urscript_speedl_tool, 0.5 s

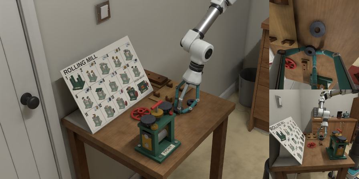R 154 956 1302, -31 94 -15, 44 0 -90, 29, tips 0 -42 201, 9 6 199, -8 6 200. Base. Camera 972, -3 54 84, 100 6 0

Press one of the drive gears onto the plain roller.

speedl(in_tool([-0.008, 0.004, -0.038, -0.01, -0.02, 0.11]), a=5)
rq_move(234)
set_thumb([0.000, 0.000, 0.000])
set_index([0.000, 0.000, 0.000])
set_middle([0.000, 0.000, 0.000])
set_base([0.000, 0.000, 0.000])
